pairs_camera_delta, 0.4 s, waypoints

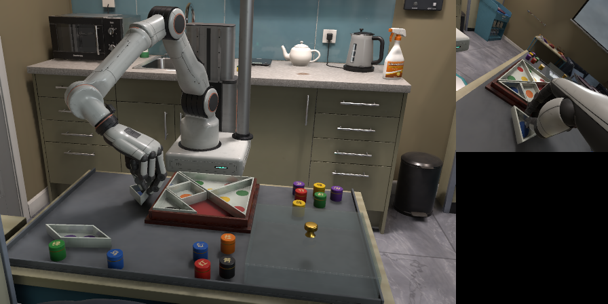R -225 97 1211, 6 94 34, 98 0 -17, 0, tips 21 57 176, 33 77 178, 8 76 177, -14 58 84, -30 58 76. Base. Camera 1363, 2 -93 -36

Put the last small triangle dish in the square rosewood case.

position x=+39 y=-40 z=-31 rotation rx=+1.3 ry=+18.3 rz=+10.7 thumb thumb_x=+3 thumb_y=+29 thumb_z=-12 index index_x=-2 index_y=-12 index_z=-4 middle middle_x=-1 middle_y=-13 middle_z=-6 ring ring_x=-1 ring_y=+1 ring_z=-4 little little_x=+0 little_y=+1 little_z=-2 | base forward=+0 left=+0 turn_left=+0.0
